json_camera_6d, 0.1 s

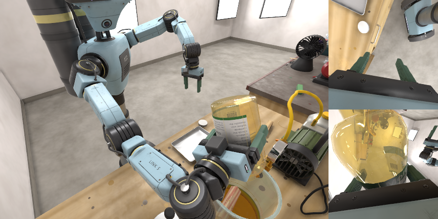R 183 49 403, 64 -56 52, -63 1 78, 95. L 158 -119 931, 10 83 55, -74 -31 60, 72. Camera 636, -4 -80 -60
{"right": {"position": [0.183, 0.049, 0.403], "rotation": [0.444, 0.826, 0.346, -0.627, 0.011, 0.779], "gripper": 0.095}, "left": {"position": [0.158, -0.119, 0.931], "rotation": [-0.670, 0.468, -0.576, -0.735, -0.312, 0.602], "gripper": 0.072}}

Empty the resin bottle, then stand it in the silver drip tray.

{"right": {"position": [0.183, 0.048, 0.403], "rotation": [0.451, 0.829, 0.330, -0.622, 0.028, 0.782], "gripper": 0.086}, "left": {"position": [0.158, -0.119, 0.931], "rotation": [-0.670, 0.468, -0.576, -0.735, -0.310, 0.602], "gripper": 0.072}}
